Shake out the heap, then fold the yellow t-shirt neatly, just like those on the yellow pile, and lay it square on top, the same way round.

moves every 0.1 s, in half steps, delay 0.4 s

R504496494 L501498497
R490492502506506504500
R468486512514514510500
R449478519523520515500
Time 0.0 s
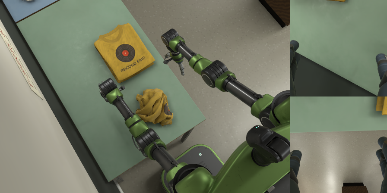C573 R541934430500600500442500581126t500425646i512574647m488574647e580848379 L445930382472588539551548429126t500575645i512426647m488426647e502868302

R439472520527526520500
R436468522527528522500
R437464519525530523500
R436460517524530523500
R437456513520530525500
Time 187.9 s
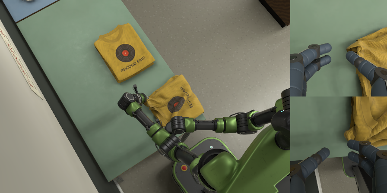C573 R519951329491598515585500553030t500476646i512523647m488523647e625895329 L486951381494596527598500521025t500521645i512480646m488480646e530886299

hold
hold
hold
hold
R506486517503500503500t500494500i500506500m500506500 L501500491502504512500t500506500i500494500m500494500
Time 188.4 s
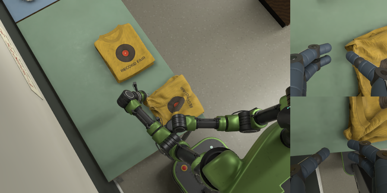C573 R519941329491598515585500553030t500476646i512523647m488523647e626884329 L487941381494596527598500521025t500521645i512480646m488480646e530876299

R509474535507498508500t500486500i500514500m500514500 L500504483505510526500t500515500i500486500m500485500
R513464551510498509500t500478500i500522500m500522500 L499506475506516534500t500519500i500481500m500481500
R517462556511498511500t500475500i500525500m500525500 L500504472506518538500
R519460557511500511500 L500498470506518540500
R518458555512500510500 L500494470506518540500
R519458557512500510500 L501490468506520540500
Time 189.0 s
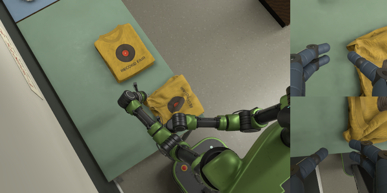C573 R519939331489598516585500553040t500470646i512528647m488528647e627883330 L486941380490595528598505519035t500527646i512475647m488475647e532875297

R518458555512500510500 L501486468504520539500
R523458556514500508500 L502482465504520539500
R524456553514500508500 L502476465504520539500
R527454554514500508500 L506470464504520539500
R528454552514500510500 L506466464502522540500
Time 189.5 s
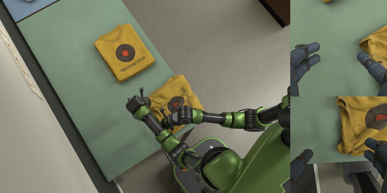C573 R522931343482596523584503554089t500446646i512552647m488552647e633884331 L485941374469588535595531507064t500541645i512460646m488461646e542881288

R530454551514500510500 L508462463502522540500
R532454550514500510500 L509458462500522540500
R533452549514502508500 L511454460500520540500
R533452548514502508500 L511450460498520539500
R535452547515502507500 L512446459498520539500
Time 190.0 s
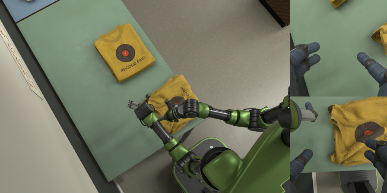C573 R526922354476592532584503554090t500446646i512553647m488553647e638885332 L485936367452576543583555495064t500541645i512460646m488461646e551885277

R536450546515500507500 L512442459498520539500
R538450544515502507500 L516440456498520539500
R539450543515502507500 L516436456496520540500
R541450540515502507500 L517432455493520539500
R540452538515502505500 L518432457494520536500
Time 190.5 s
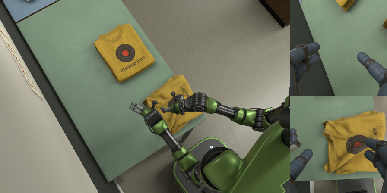C573 R532913364471587540584503554090t500446646i512553647m488553647e645886331 L486927360440562551564575484064t500541645i512460646m488461646e561886266

R529464527512502504500 L514450469495514527500
L508470482
R508492505 L504488492
hold
hold
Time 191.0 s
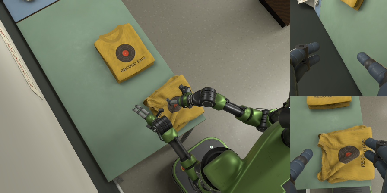C573 R539903373467581549584501554090t500446646i512553647m488553647e650886330 L489914351434546559538588473064t500541645i512460646m488461646e569885254

hold
R506498511511492496500t500508500i500492500m500492500
R510500522522486492500t500511500i500488500m500488500
R512500532531480486500t500511500
R513500534535478485500t500503500i500498500m500498500
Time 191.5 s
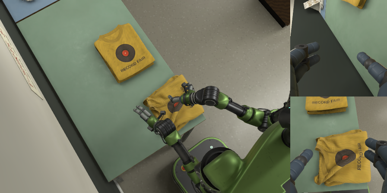C573 R541901375467579552585500553090t500446646i512553647m488553647e652886329 L489910349433543561531590471064t500541645i512460646m488461646e571884251

R511500534535478485500t500511499i500492500m500492500
R510500533535478485500t500502500i500498500m500498500
R511500530533478486500t500511499i500491499m500491499
R510500526533476486500t500498500i500501500m500501500
R509500524532476484500
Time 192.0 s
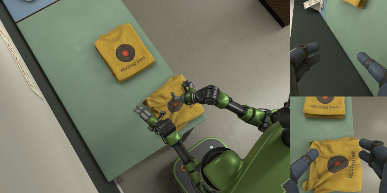C573 R543901380466573560579487560069t500456646i512542647m488542647e652886329 L490910349433543561531591471064t500541645i512460646m488461646e571884251

R509500524532474484500
R508498522532474484500
R508500521530474483500
R507500519530474483500
R506500517530474483500
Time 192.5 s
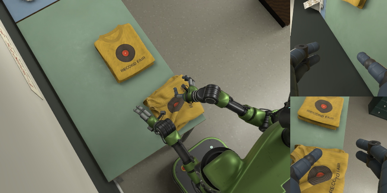C573 R544900387463561570566465566060t500461645i512538647m488538647e653886329 L489910349433543561531591471064t500541645i512460646m488461646e571884251

R506502515530474483500
R504502511528472483500
R503504509527472481500
R505504509527472481500
R505506509527472481500
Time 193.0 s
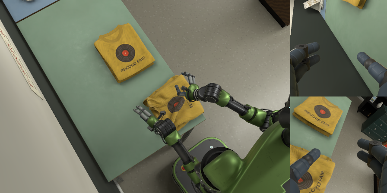C573 R545900391456550575548443567063t500459645i512540647m488540647e654886328 L489911349433543561531590471064t500541645i512460646m488461646e571884251

R505508507525472480500
R505508502525470480500
R504508500523470481500
R506510500523470481500
R506512500523470481500
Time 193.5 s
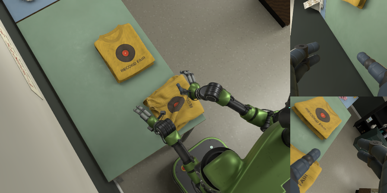C573 R546901394447542574527426561063t500459645i512540647m488540647e656886327 L489910349433543561531590471064t500541645i512460646m488461646e571884251

R506514498523470481500
R505514496520468480500
R506516493520468480500
R508518493520468480500
R510520492518468480500
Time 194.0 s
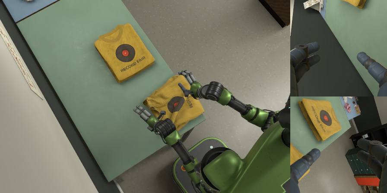C573 R546903394438538568504414551063t500459645i512540647m488540647e657886327 L489910349433543561531591471064t500541645i512460646m488461646e571884251

R511520489518468478500
R511520489518468478500
R510520488516470479500
R509516490510478486500
R506508493505488492500
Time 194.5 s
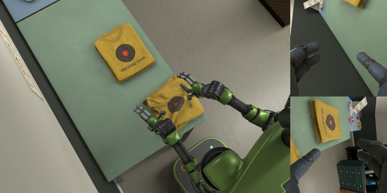C573 R547907393428538558480409535063t500459645i512540647m488540647e658886326 L489910349433543561531590471064t500541645i512460646m488461646e571884251

hold
hold
hold
hold
B500496500
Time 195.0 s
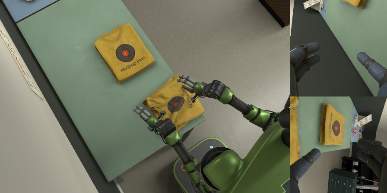C573 R548911391424542549465409524063t500459645i512540647m488540647e658886325 L489910349433543561531590471064t500541645i512460646m488461646e571884251

B500490500
B501483500
B501475500
B501468500
R508500504 B501462500
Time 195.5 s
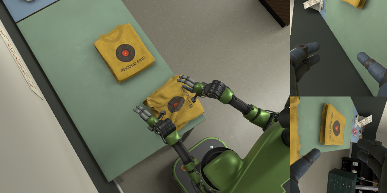C573 R549911392424542549464409523063t500459645i512540647m488540647e659886326 L490911350433543561532590471064t500541645i512460646m488461646e572884252

B502456500
B502451500
B502447500
B502443500
B502439500
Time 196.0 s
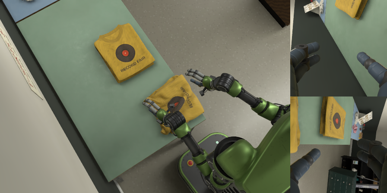C573 R562911402424542549464409523063t500459645i512540647m488540647e670886334 L503910360433543561531591471064t500541645i512460646m488461646e583884260

B502435500
B502433500
B502432500
B503432499
B503432500
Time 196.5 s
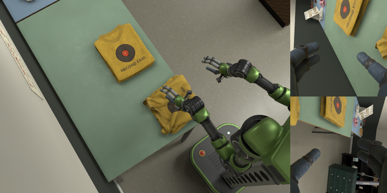C573 R587911421424542549464409523063t500459645i512540647m488540647e694886353 L528911379433543561532590471064t500541645i512460646m488461646e607884279

B502434500
B502435500
B502438500
B502441500
B502445500
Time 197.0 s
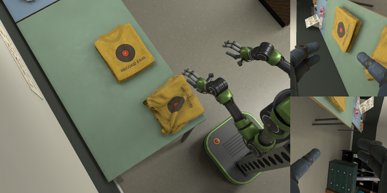C573 R617911445424542549464409523063t500459645i512540647m488540647e724886376 L558910403433543560531590471064t500541645i512460646m488461646e636884302

B502449500
B502454500
L499500496 B502460500
B501467500
B501474500
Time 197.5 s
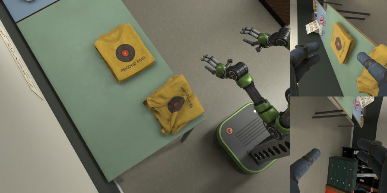C573 R643911465424542549465409523063t500459645i512540647m488540647e750886396 L584910423433542560531591471064t500541645i512460646m488461646e663884323

B501480500
B500487500
B500494500
hold
hold
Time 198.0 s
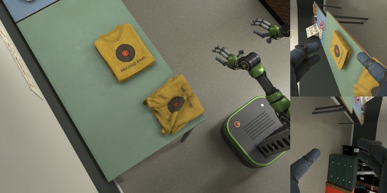C573 R658911477423542549465409523063t500459645i512540647m488540647e767886409 L599910435433542560531591471064t500541645i512460646m488461646e680884335

hold
hold
hold
hold
B501498503
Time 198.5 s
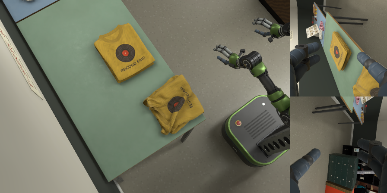C573 R659911478424542549464409523063t500459645i512540647m488540647e769886411 L601911436433543561531590471064t500541645i512460646m488461646e682884337

B503495508
B506491515
B509486523
B512482530
B515478536
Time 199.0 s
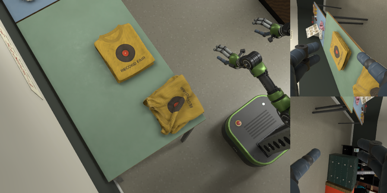C573 R659911478423542548464409523063t500459645i512540647m488540647e769886412 L601910435432542560532591472064t500541645i512460646m488461646e682884338

B517474541
B519471548
B522468554
B525465559
B527462563
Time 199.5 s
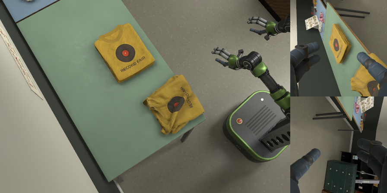C573 R651911480419542540462409519063t500459645i512540647m488540647e768886425 L598910431426542553534591475064t500541645i512460646m488461646e689884343

B528459568
B530457572
B532456575
B533454578
B534453580
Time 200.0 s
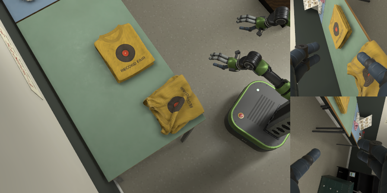C573 R635911482412542521459409510063t500459645i512540647m488540647e762886453 L593910423417542535539591483064t500541645i512460646m488461646e701884356

B535452581
B536451582
B536451583
B535451583
B535452582
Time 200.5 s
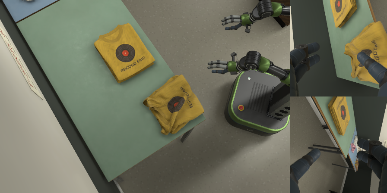C573 R613911480410542494458409497063t500459645i512540647m488540647e743886488 L591910411410542509542591495064t500541645i512460646m488461646e713884378

B534452581
B534454579
B532455576
B531457573
B529459570
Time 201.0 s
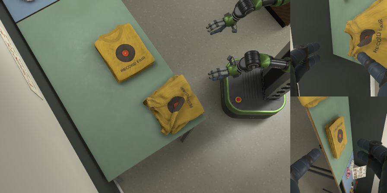C573 R591911471416542466461409484063t500459645i512540647m488540647e712886519 L591910398412542480542591509064t500541645i512460646m488461646e718884405

B527461566
B525463560
B523467555
B521470550
B518473545
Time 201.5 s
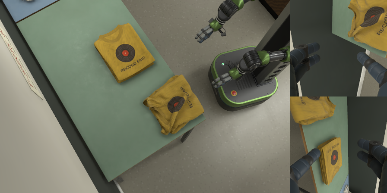C573 R575911456429542444467409474063t500459645i512540647m488540647e677886537 L595910387421543456537591520064t500541645i512460646m488461646e716884429

B515477538
B513481532
B510485525
B507489518
B504493511
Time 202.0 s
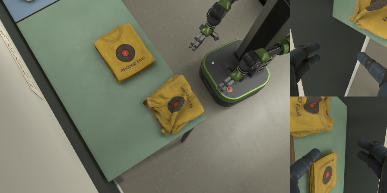C573 R566911444441542431472409468063t500459645i512540647m488540647e649886543 L600911380431543442533590527064t500541645i512460646m488461646e709884446

hold
hold
hold
R504528499 L500528504
R504558499 L493558509
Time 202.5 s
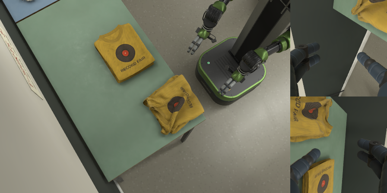C573 R564911439447542427475409466063t500459645i512540647m488540647e638886544 L602910378435543437531590529064t500541645i512460646m488461646e706884453

R504582499 L490582512
R506588500500498500500 L489588515
R508590499 L491590516
R508590499 L491590516
R508590499 L493592515
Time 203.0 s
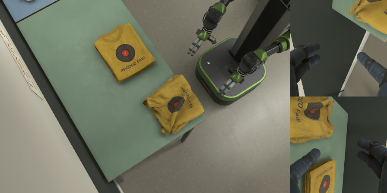C573 R565916439446542427475409466063t500459645i512540647m488540647e638885545 L602916378435543437531591530064t500541645i512460646m488461646e706884453

R508590499 L490592514
R507592497 L490592514
R508592499500498500500 L490592514
R508592499 L490592514
R508592499 L491592516
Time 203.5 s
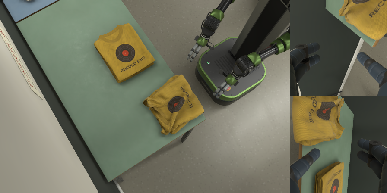C573 R566935438447542427475409466063t500459645i512540647m488540647e638885545 L599934381435542437531591529064t500541645i512460646m488461646e706884452

R507590497 L491590516
R508590499 L490590514
R508590499 L490592514
R506586500500498500500 L490586514
R506562500 L494562513
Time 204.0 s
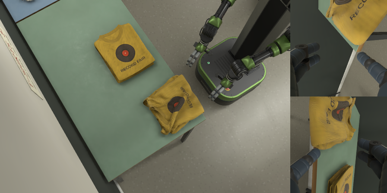C573 R567953437447542426476409466063t500459645i512540647m488540647e636886542 L597953383435542437531591529064t500541645i512460646m488461646e702885449

hold
L501512504
L503502501
L503500501501500502500
hold
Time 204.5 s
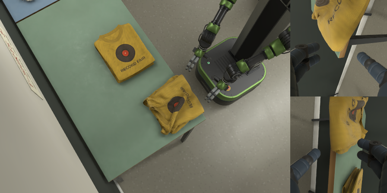C573 R568970437448542426476409466063t500459645i512540647m488540647e632886536 L595970386435542437531591529064t500541645i512460646m488461646e695886445

hold
hold
hold
R493506492t500501500i500499500m500499500 L493504494t500496500i500504500m500504500
R486514484t500504500i500497500m500497500 L487510488t500495500i500505500m500505500
R480520475t500501500i500499500m500499500 L480516482t500495500i500505500m500505500
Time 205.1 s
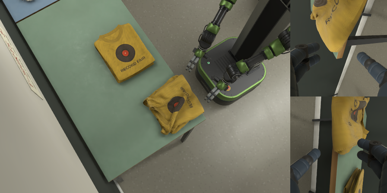C573 R568971437448542426476409465063t500459645i512540647m488540647e631886535 L595971386435542437530591530064t500541645i512460646m488461646e694886445

R478524474t500504500i500496500m500496500 L480518480
R477524472t500499500i500499500m500499500 L477520479t500490498i500507499m500507499
R478522474 L480518480t500497500i500502500m500502500
R480516475i500501500m500501500 L480514480t500501500m500499500
R483508477 L480508482t500504501i500498501
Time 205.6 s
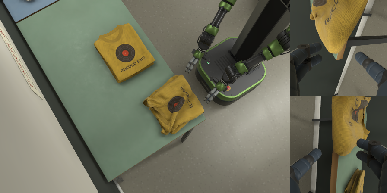C573 R566973435448542426476409466060t500462645i512538647m488538647e629886531 L593972384435542437530591530056t500537645i512464646m488464647e691886443

R483504478 L482504481m500498500
R483502478 L480502482i500499500
R483502477 L480500482
R483502477 L480500482
R483502477 L482502481
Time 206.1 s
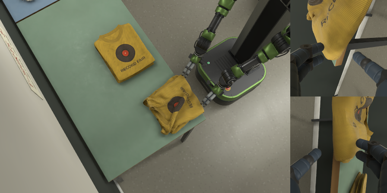C573 R562977429448542426476409466060t500461645i512537647m488537647e623884522 L589976380435542437530591529050t500534645i512467647m488467646e683885440

R486502480 L482502481
R490498485
L493498494
R499498498
hold
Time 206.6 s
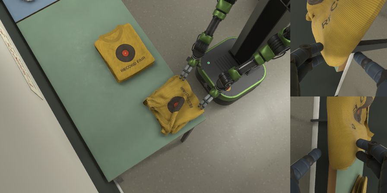C573 R558978424448542426476409466060t500461645i512538647m488538647e618882515 L585977376435542437530591529052t500535645i512466647m488466646e677885437

hold
hold
Rt500505500i500495500m500495500 Lt500495500i500505500m500505500
hold
Rt500505500i500495500m500495500 Lt500495500i500505500
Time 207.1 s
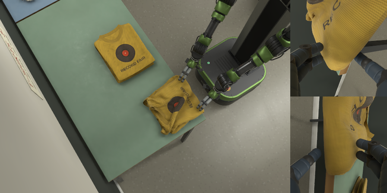C573 R556978422448542426476409465060t500461645i512538647m488538647e617881512 L583977374435542437530591530052t500535645i512466647m488466646e675884435

Rt500505500i500495500m500495500 Lt500495500i500505500m500505500
Rt500505500i500495500m500495500 Lt500495500i500505500m500505500
Rt500505500i500495500m500495500 Lt500495500i500505500
Rt500505500i500494500m500494500 Lt500495500i500505500m500504500
Rt500505500i500494500m500494500 Lt500495500i500505500m500504500
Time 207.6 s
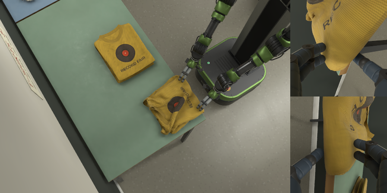C573 R556978422448542426476409465051t500466645i512533647m488533647e616881512 L583977374435542437530591530043t500530646i512471647m488470646e675884435

Rt500505500i500494500m500494500 Lt500495500i500505500m500504500
Rt500505500i500494500m500494500 Lt500495500i500505500m500504500
Rt500505500i500494500m500494500 Lt500495500i500505500m500504500
Rt500505500i500494500m500494500 Lt500495500i500505500m500504500
Rt500505500i500494500m500494500 Lt500495500i500505500m500504500
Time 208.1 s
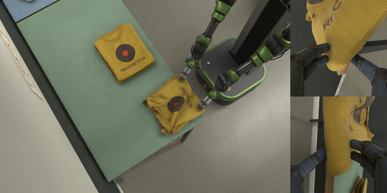C573 R556978422448542426476409465036t500473645i512525647m488526647e616881512 L583977374435542437530591530028t500522645i512478647m488477646e675884435

Rt500505500i500494500m500494500 Lt500495500i500505500m500504500
Rt500505500i500494499m500493499 Lt500495500i500505500m500505500
Rt500505500i500493499m500493499 Lt500494500i500506500m500505500
Rt500506500i500493499m500493499 Lt500493499i500506499m500505500
Rt500506499m500493499 Lt500493499i500506500m500505500
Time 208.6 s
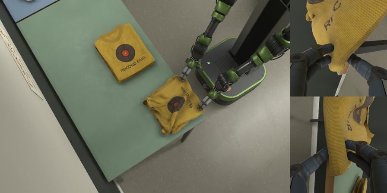C573 R556978422448542426476409465021t500480646i512518647m488519647e616881512 L583977374435542437530591530016t500516646i512485647m488482646e675884435

Rt500507499i500494499m500493499 Lt500492499i500506500m500505500
Rt500502499i500494499m500492499 Lt500492499i500507500m500506500
Ri500493499m500497498 Lt500493498i500508498m500507499
Ri500493499m500497498 Lt500496498i500510498m500508499
Ri500493499 Li500505498m500508499
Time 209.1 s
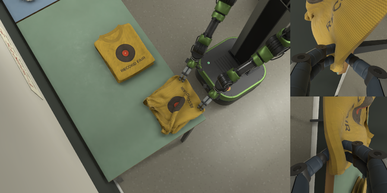C573 R556978422448542426476409466011t500485646i512512647m488514648e616881512 L583977375435542437530591530008t500513647i512490648m488487647e675884435

Rt500502499i500492499 Lm500509499
Rm500498499 Lt500489496i500509496m500507497
Rt500510496i500491496m500492497 Lt500481491i500516493m500512493
Rt500520492i500485492m500485494 Lt500473486i500522489m500518489
Rt500526487i500480489m500480491 Lt500471484i500523488m500520489
